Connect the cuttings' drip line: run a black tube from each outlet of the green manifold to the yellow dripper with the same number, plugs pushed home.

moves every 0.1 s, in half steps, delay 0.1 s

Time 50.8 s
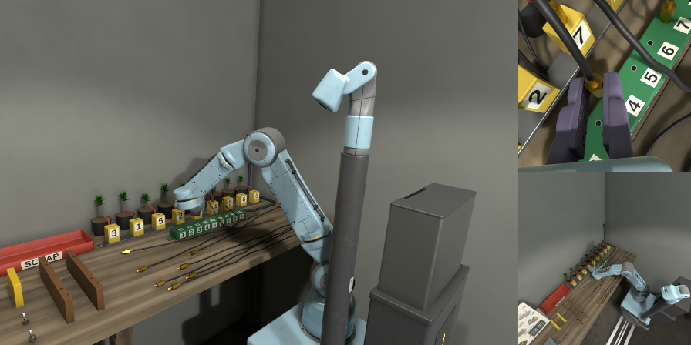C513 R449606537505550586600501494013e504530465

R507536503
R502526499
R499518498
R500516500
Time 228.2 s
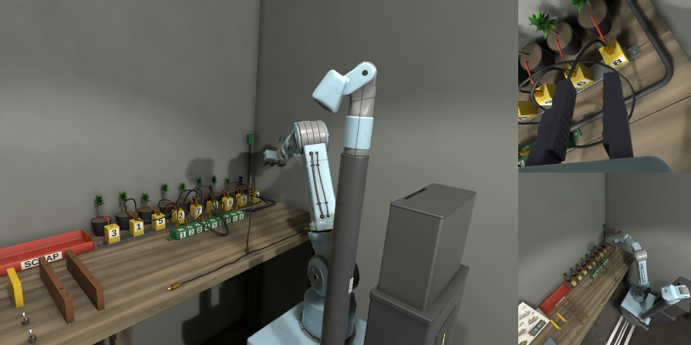C513 R518571602455561565589524539024e541524489

R544498415460542520500
R535504420460540515500
R520506440470532509500
R503506462478522503500
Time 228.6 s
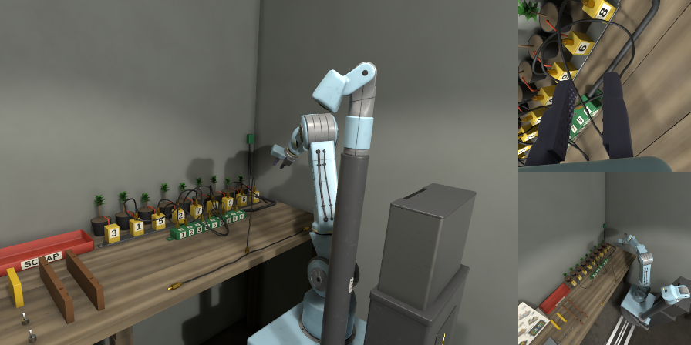C513 R526571586465573558591540504024e543519476

R497506471481516501500
R496506473484516501500
R498506472484516501500
R496506473484516501500e479500487
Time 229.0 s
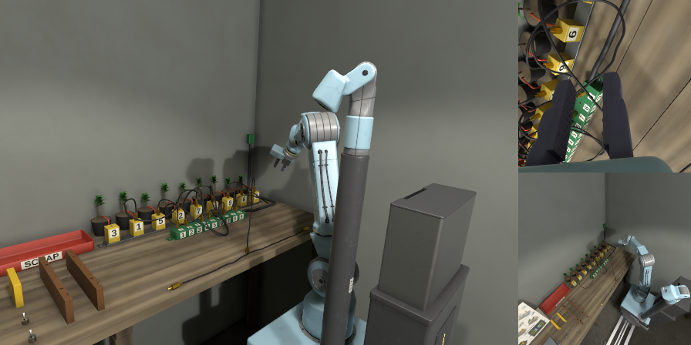C513 R525572579472580552591540487024e543518472

R497508478486514500500e453506491
R489506481488512496500e437512492
R488502482491512497500e438512491
R489500481491512497500e446512491
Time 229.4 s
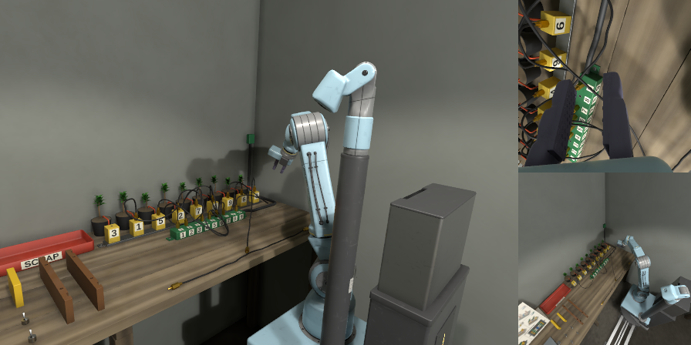C513 R524573575478585547589537474024e531520470

R492504481489512498500e449514493
R490504482489512498500e449516496
R489504481489512498500e449518496
R489504481489512498500e450520498
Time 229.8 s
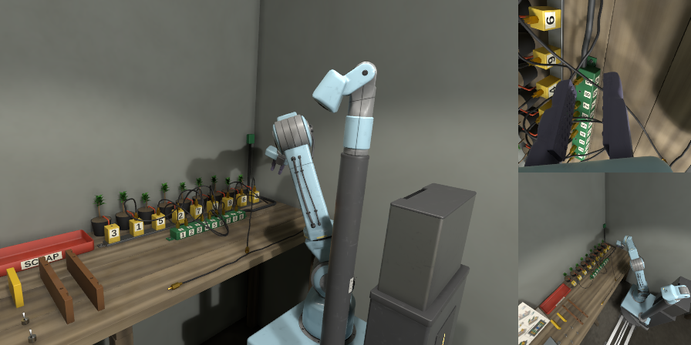C513 R522574570484589542587533463024e520523468

R491506480488512496500e446524498
R489510462483522492500e414542498
R482514445476534490500e387564497
R480516434472540487500e384578499
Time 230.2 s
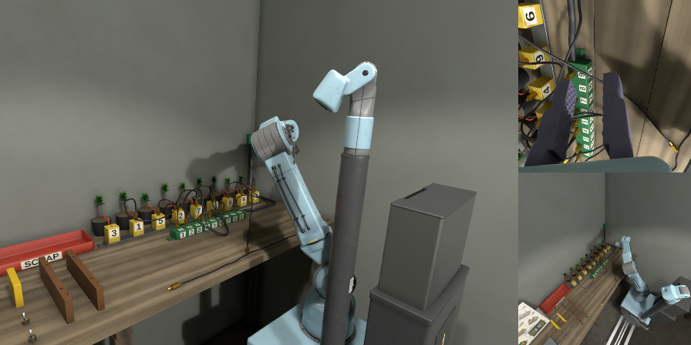C513 R519576562495595531580523445024e502532467

R490520425473546485500e389586500
R495522418475550485500e402588499
R496518430480544489500e427574499
R500514450487532492500e455550501
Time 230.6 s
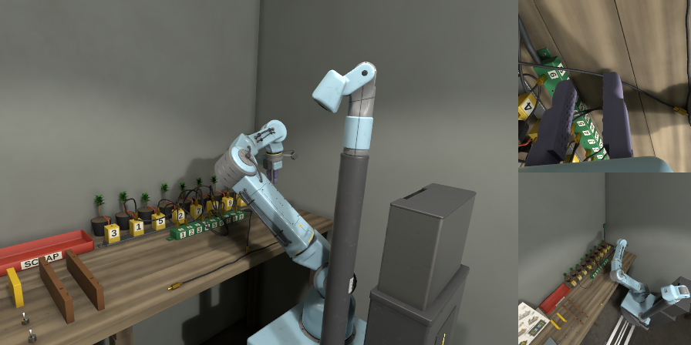C513 R517580546512598514558504419024e482550466

R502508474492518496500e478524500
R502504492
hold
hold
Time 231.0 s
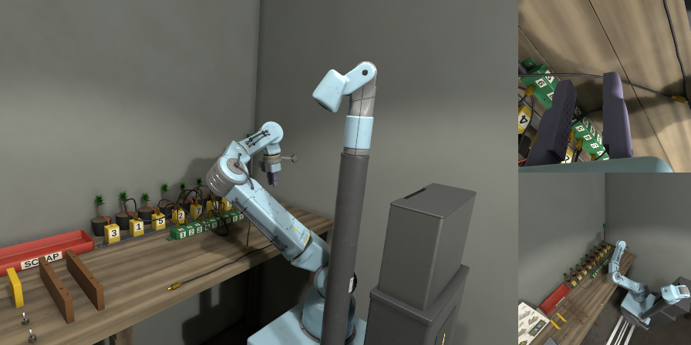C513 R518581543515598510552501414024e479553466

R492510484492490503500e499500491
R483518464485480506500e497500481
R474524448480470509500e495500472
R468530439476464511500e496498466
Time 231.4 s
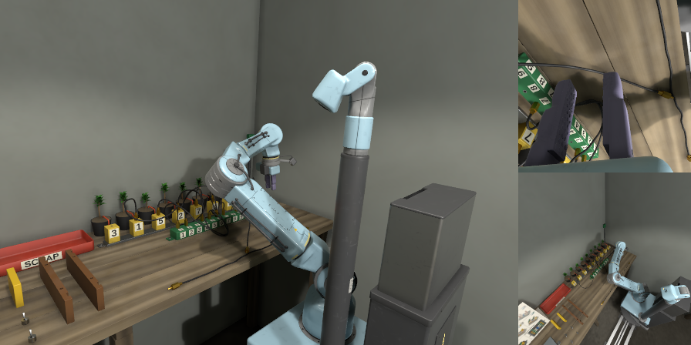C513 R514584536510600501563495423024e478553462

R466532436473462511500e502492460
R467532433472462512500e515476454
R467532433473462514500
R467530433473462514500
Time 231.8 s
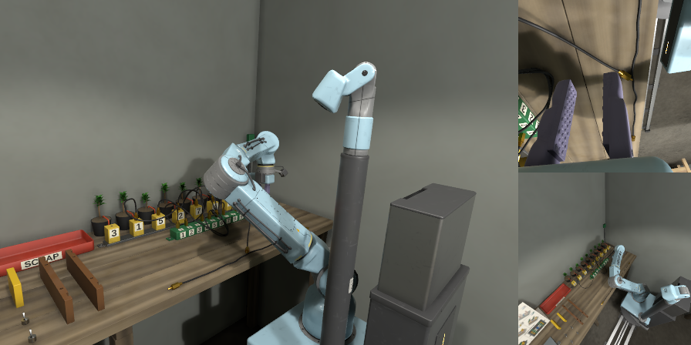C513 R507592521503599483583488446024e481549452

R467532433472462512500
R468534435473462514500
R475542445474462515500
R481552455475464520500
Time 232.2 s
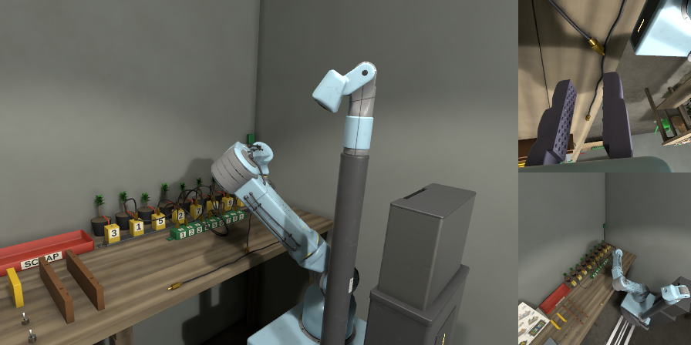C513 R501600507502593464596489475024e487543445

R484564465476468521500e520482518
R487568470479472519500e511488527
R491564477487482513500e491508518
R493554483e476522504
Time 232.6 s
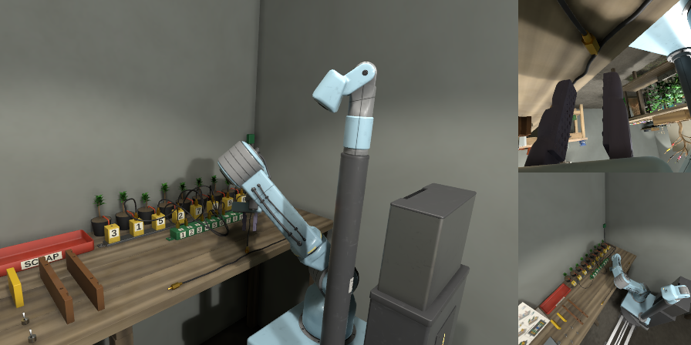C513 R498614500498587450600500497024e488541449

R496532491e482518498
R498510497500500500500
hold
hold
R499512488
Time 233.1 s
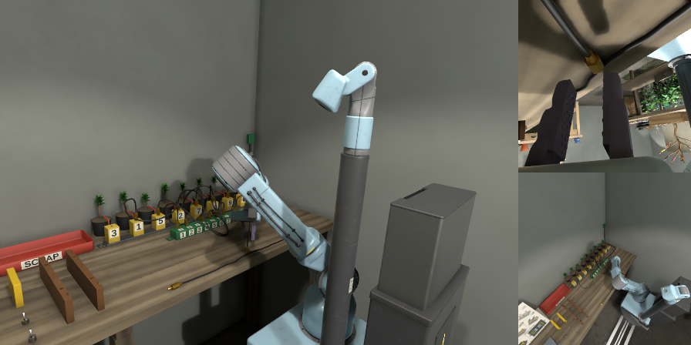C513 R497618498498587450600500497024e486544449

R497522478
R495524479
R495520486
R496518491
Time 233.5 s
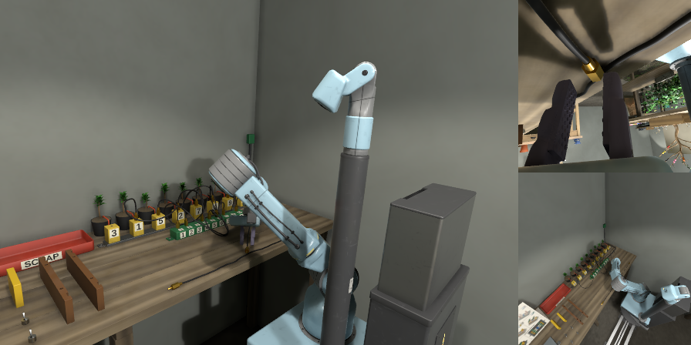C513 R497622495498587450600500497024e483547446

R497516495
R499510498
hold
hold
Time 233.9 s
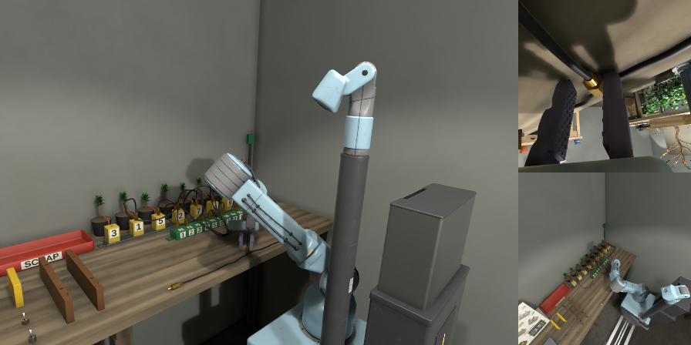C513 R496625493498587450600500497024e482548446

R500500500500500500476
hold
hold
hold
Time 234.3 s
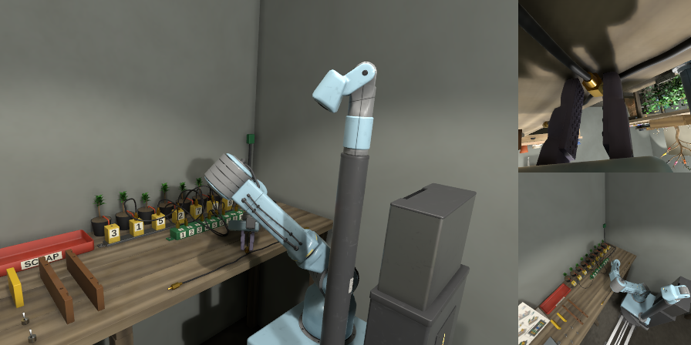C513 R496625493498587450600500497014e482548446

hold
hold
hold
hold
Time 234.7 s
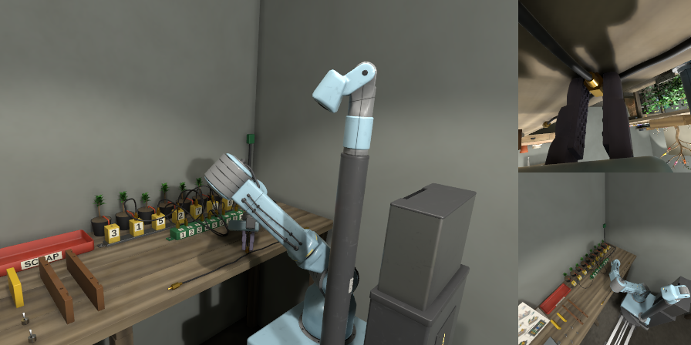C513 R496625493498587450600500497013e482548446

R498474504502498503500
R495446511506496508500
R492432524513488520500
R488432535521482527500
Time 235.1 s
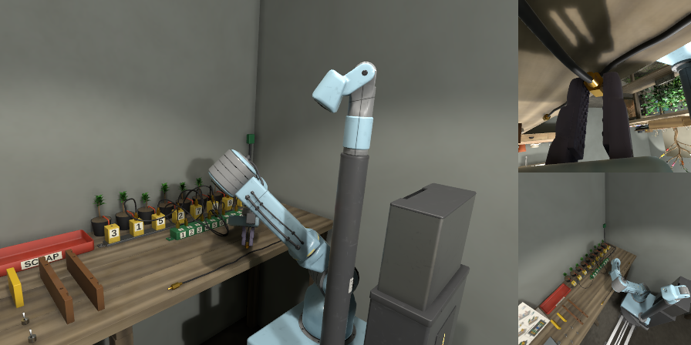C513 R496617495495588453600505500013e488541444

R486428541524480532500
R484428540525480534500
R485428542525480534500
R482426541525478534500
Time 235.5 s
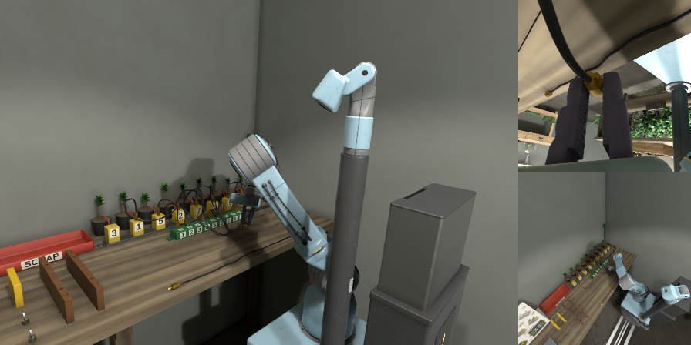C513 R492601504479592468594528518013e501532442

R483428543525478534500
R484432545527480533500
R482440551529480531500
R478450556531480527500e536482521
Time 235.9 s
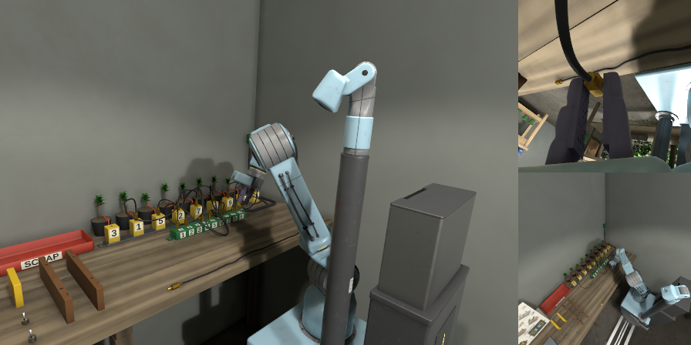C513 R488586514460589481580545540013e512525444

R476466565532480526500
R476476575536482524500
R473488581537484523500
R471496582539484522500
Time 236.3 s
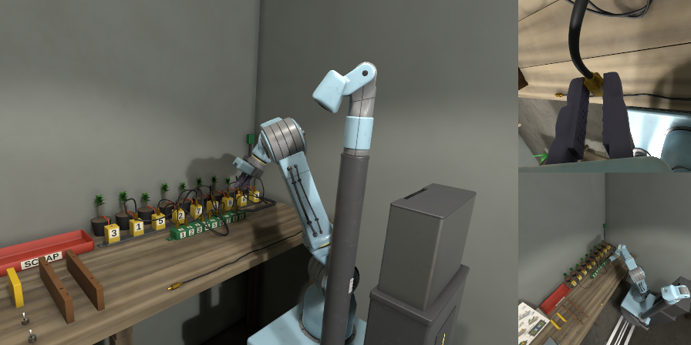C513 R483579529444583495564546562013e515524452

R472500584541484521500
R473502581540484519500
R477510573540484519500
R481524564540486519500
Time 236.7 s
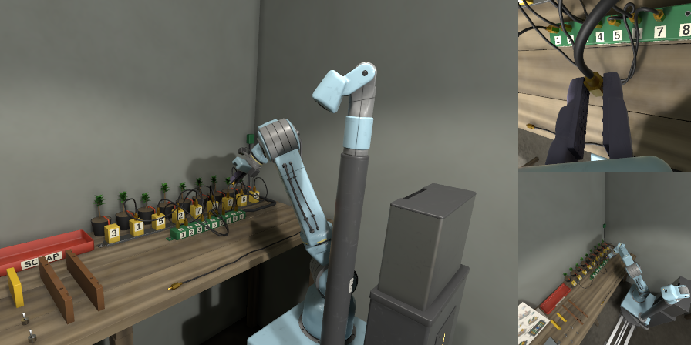C513 R476578546431572510548534581013e512526462

R484544547543488517500e480516531
R487560531543488514500e478516525
R492570517542490512500e478516525
R497576514537494511500e474522530
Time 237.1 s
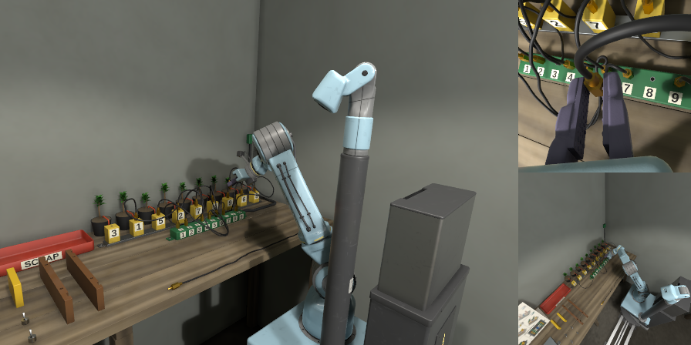C513 R473588556421557524536512593013e508529469

R498570508523496506500e473524531
R499556506511498502500e475522527
R499532503
R500510500
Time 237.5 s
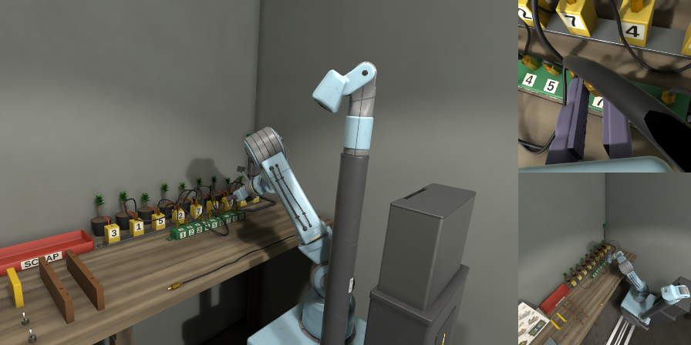C513 R472602557418549530534499594013e503533474

hold
hold
hold
hold
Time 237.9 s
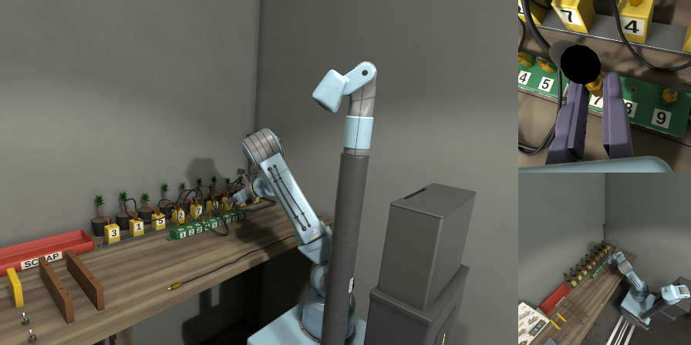C513 R472602557418549530534499594013e503534474

hold
hold
hold
hold
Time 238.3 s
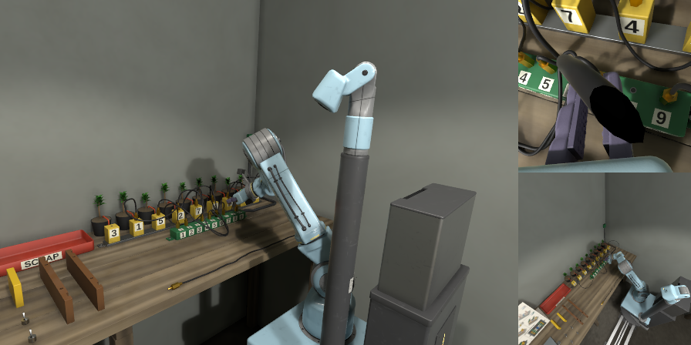C513 R472602557418549530534499594013e503534474

hold
hold
R502508525
R504516545
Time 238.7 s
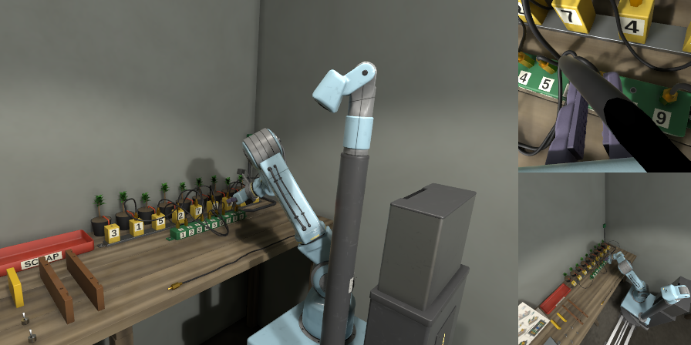C513 R472602558418549530534499594013e502535476

R505530540
R502538518
R500536507
R500526500
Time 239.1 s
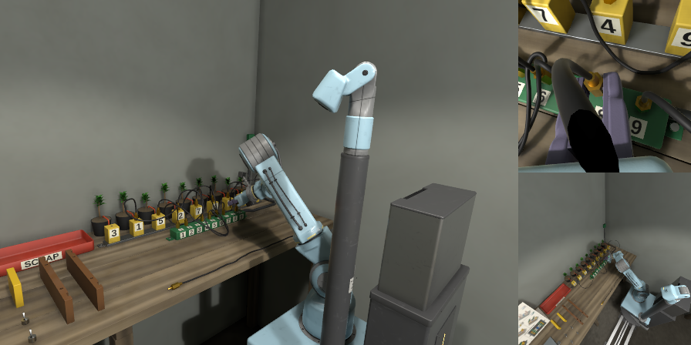C513 R473609565418549530534499594013e499540484

R502518499
R500518500499500498500
R500518500
R500522500498500497500
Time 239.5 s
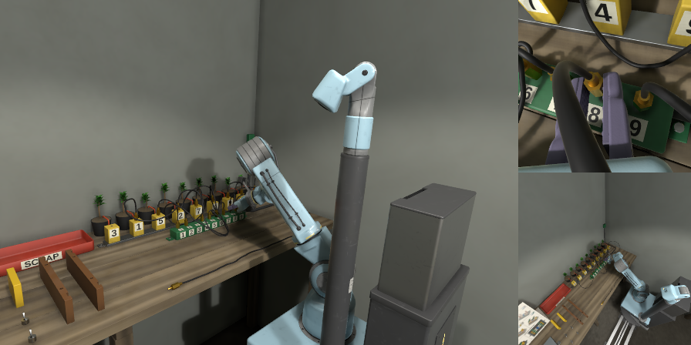C513 R473613565418549530534499594013e498541485

R500528500497500495500
R499532498
R499534498e482520505
R499528498
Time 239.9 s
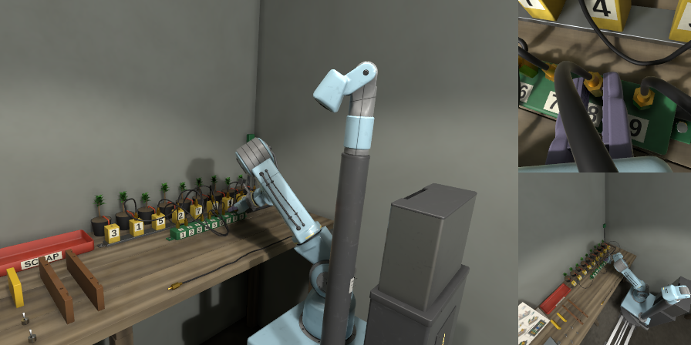C513 R473615565418548530534500594013e497543487

hold
hold
hold
R499514498
R500502500499500496500
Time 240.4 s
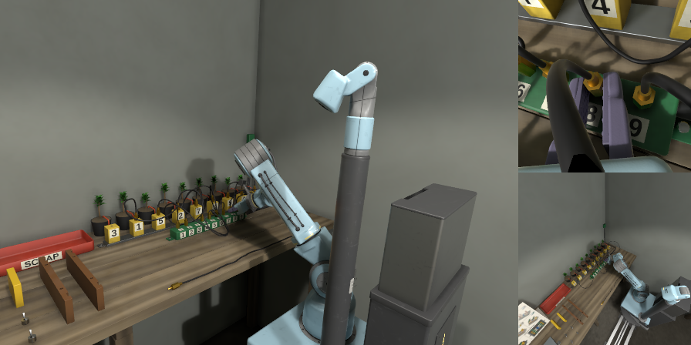C513 R473616565418548530534500594013e496543486

R500498500
hold
R500496500
hold
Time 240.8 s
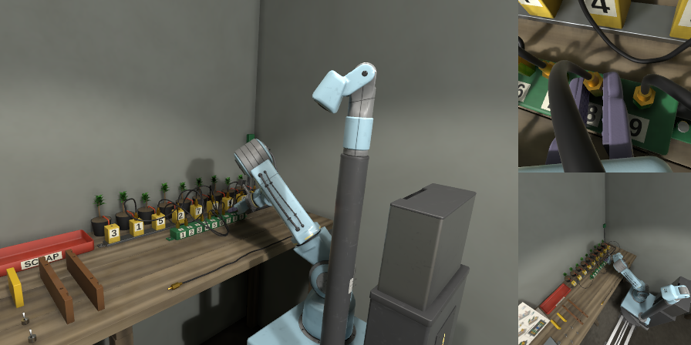C513 R473616565418549530534500594013e497543486

hold
R500498500
R500500500501500502510
R500500500501500502505
hold
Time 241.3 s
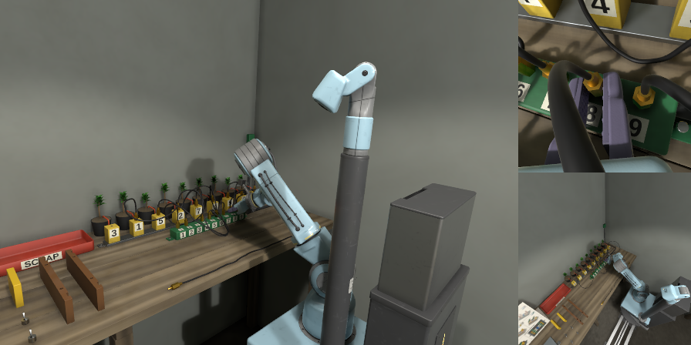C513 R473615565418549530534500594022e497543486

hold
R503500498
R515488494
R531472489
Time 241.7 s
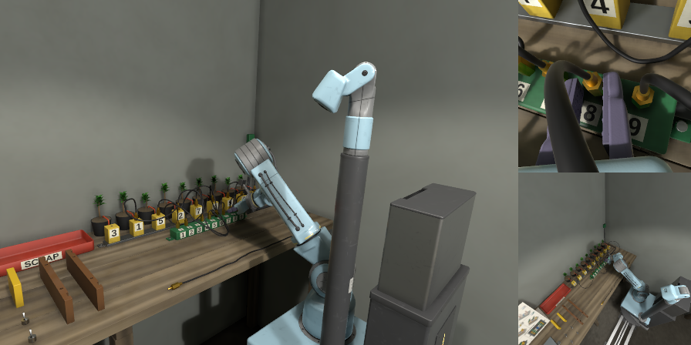C513 R474614565418549530534500594018e498542486

R537454487
R534444489
R528446491
R520460494
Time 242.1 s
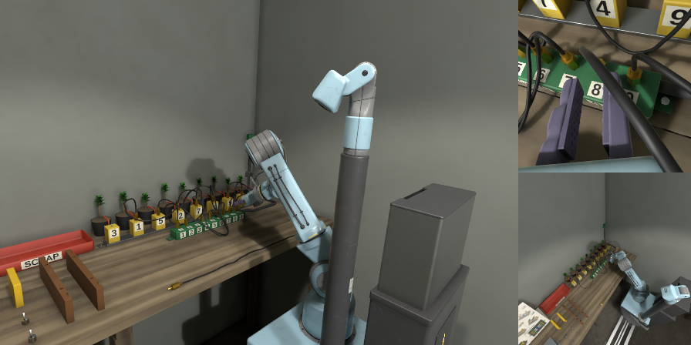C513 R482603562418549530534500594018e507534481

R509478496
hold
hold
hold
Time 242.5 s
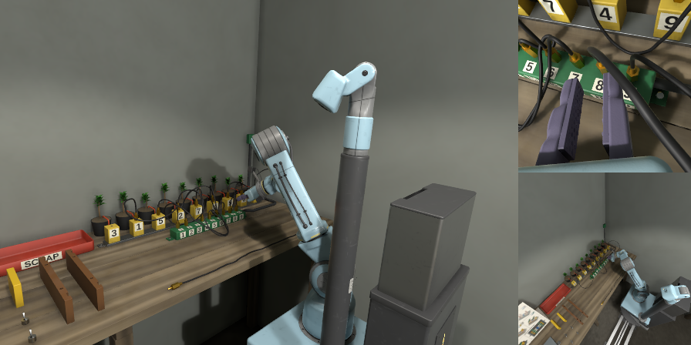C513 R483601562418549530534500594018e509532479

hold
hold
hold
hold
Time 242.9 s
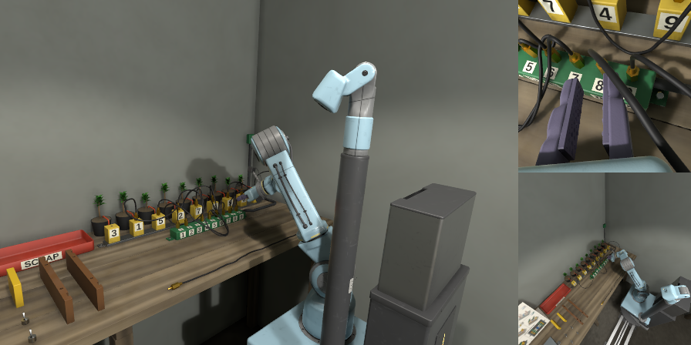C513 R483601562418549530534500594018e509532479

hold
R510484476e515484475
R520464450502498499500e537462448
R518448434510490493500
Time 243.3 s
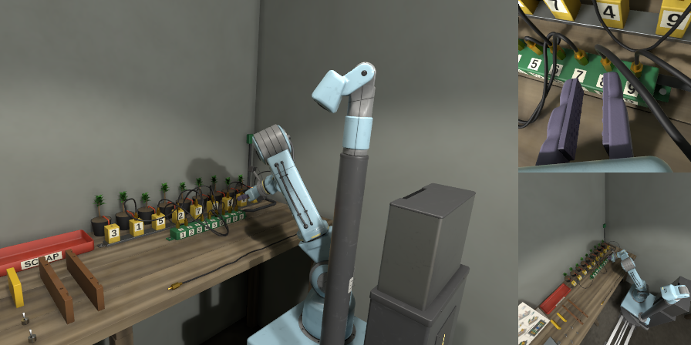C513 R485597556418549530534499594018e513528474

R513444433518480488500
R506446438524474486500
R497452449529470483500
R486458459531466479500
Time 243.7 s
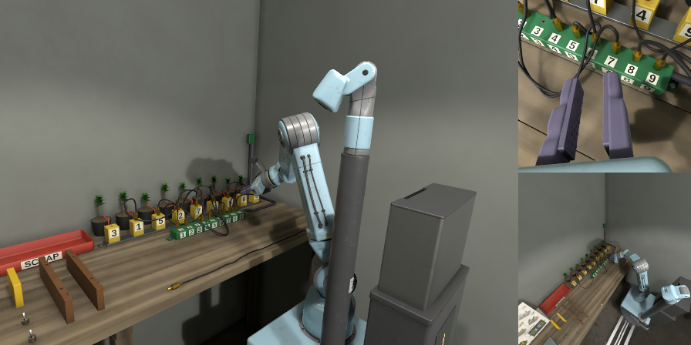C513 R486585543418552524515479597018e531518460

R487462463530466480500
R490468468528470484500e613484496
R490476471524474486500e632492517
R491474472522474485500e614500522
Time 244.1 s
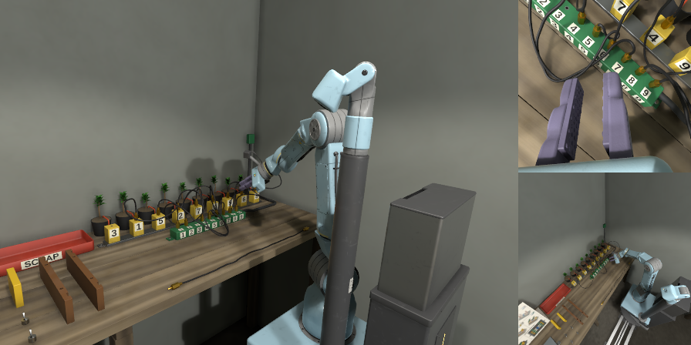C513 R484578535421558517488458590018e555515459

R488472467526470485500
R481474447535456481500
R477480431542444476503
R473494421543438478500
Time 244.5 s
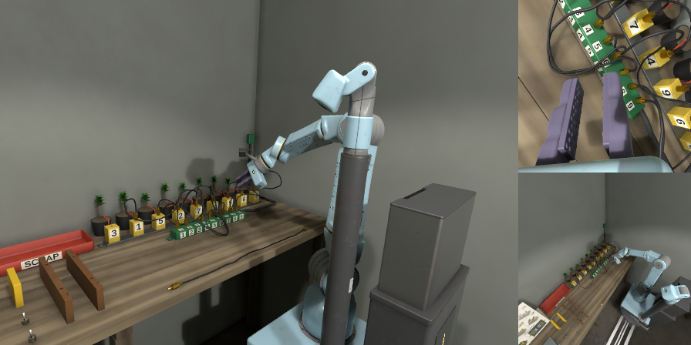C513 R481573524425566509455441567021e570516461

R471508418543436481500
R472514415541434482500
R470516414539434483500e508502512
R470518414539432486500
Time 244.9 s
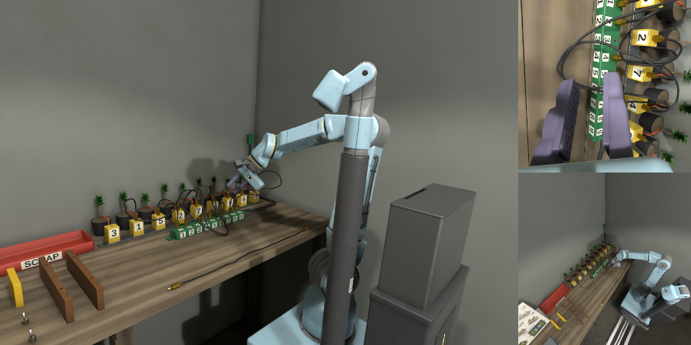C513 R475575506434575496426435515021e573516462

R472518413539430490503
R470518414537430494500
R470516414538428499500
R472516415536428502500
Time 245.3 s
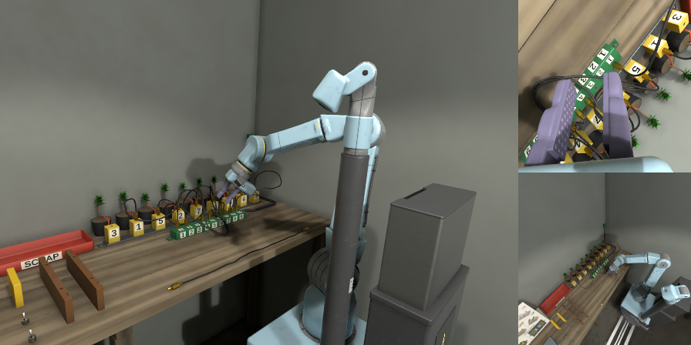C513 R469579486442580485432442455024e571516465

R472516415532428505500e480502521
R469518415534426504500e472500516
R471520418535428505500
R474528423533426509500
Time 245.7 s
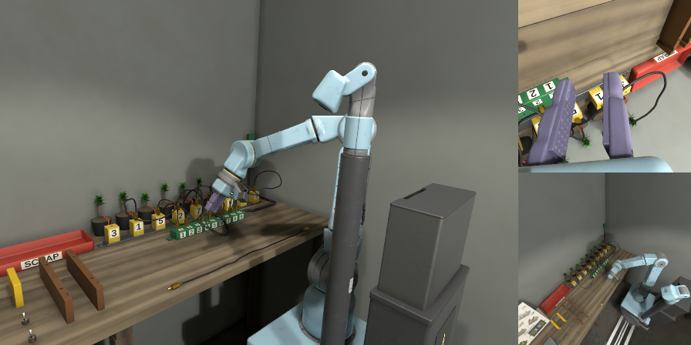C513 R463583468450583476471458414024e565516468

R478536432531428510500
R483540446527436511500
R487542456522444511500
R489540466518452509500
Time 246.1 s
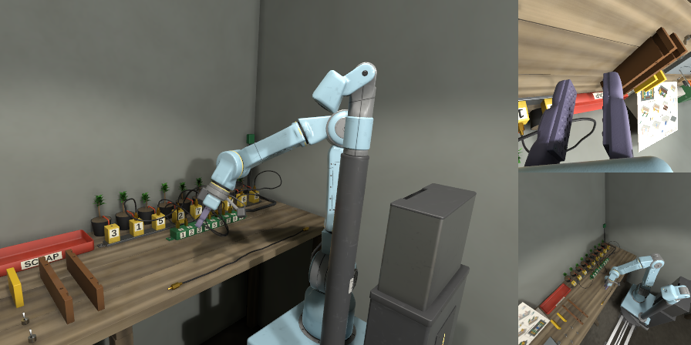C513 R459592455456585470521477405024e556516465

R491530477513464508500e467496469
R494524485509474506500e471496454
R499522488508478504500e468496428
R497520488508478504500e460500402
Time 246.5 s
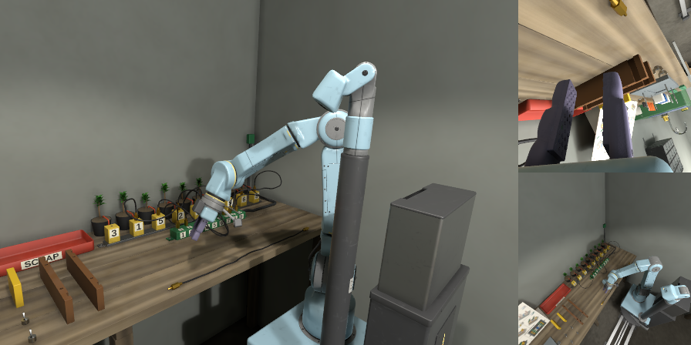C513 R458598451460585467543486411024e549515454

R494520487508480504500e459504414
R494524487508478504500e463508445
R495530482509472506500e463510460
R493550471512462507500e446516452
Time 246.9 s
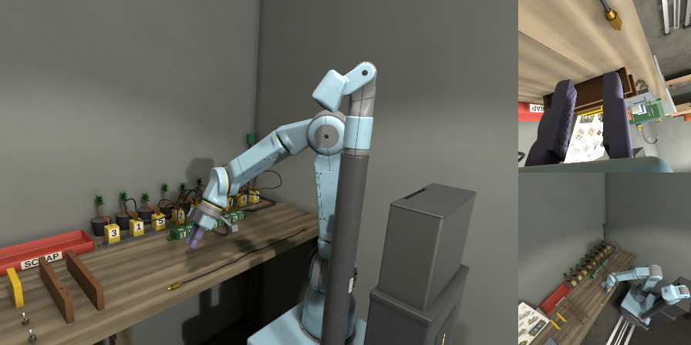C513 R457603447462586465559493419024e540516440

R489568462514456507500e431522448
R487566463509470506500e438522455
R490552471
R494530485501498502500
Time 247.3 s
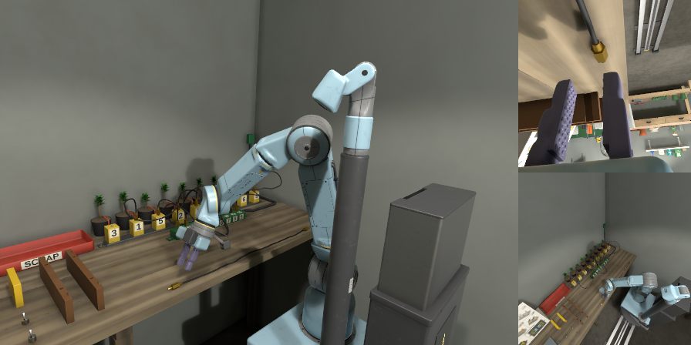C513 R454617440467586463574500433024e527521429

hold
hold
hold
R490510490499504498500
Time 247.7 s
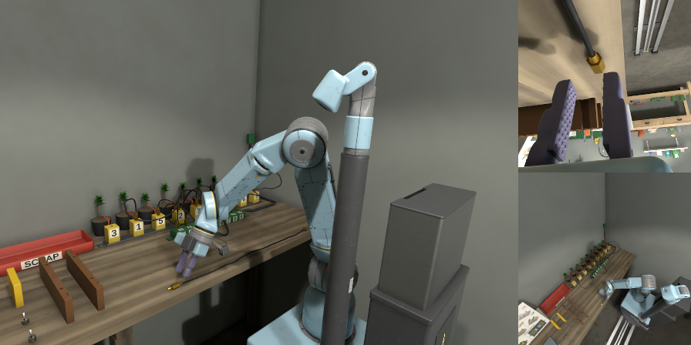C513 R454618439466587463575501433024e527521429

R482522481499506498500
R483526482500506500500
R490520492500504500500
R492518496
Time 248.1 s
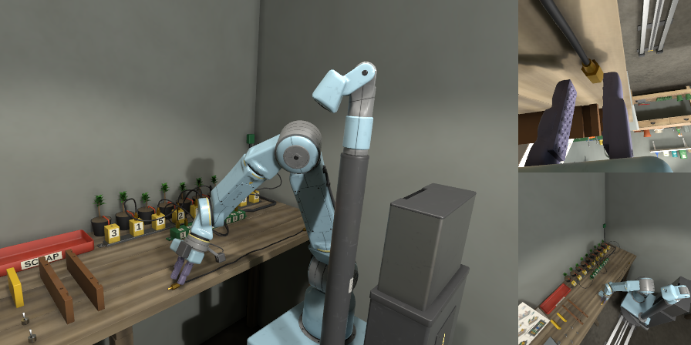C513 R451622436465587464572500430024e522524425

R493518497
R497510499
hold
hold
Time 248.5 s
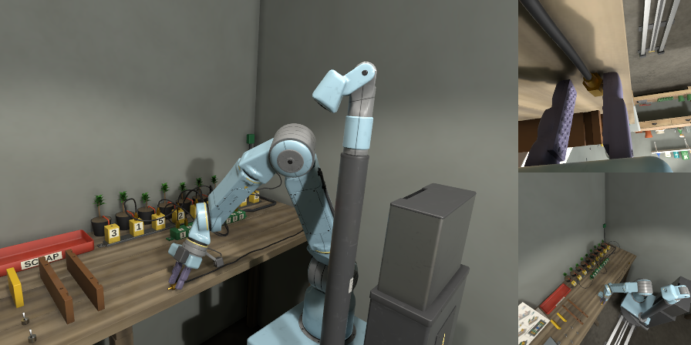C513 R450625436466587464572500430024e519525423

R500500500500500500476
hold
hold
hold
hold
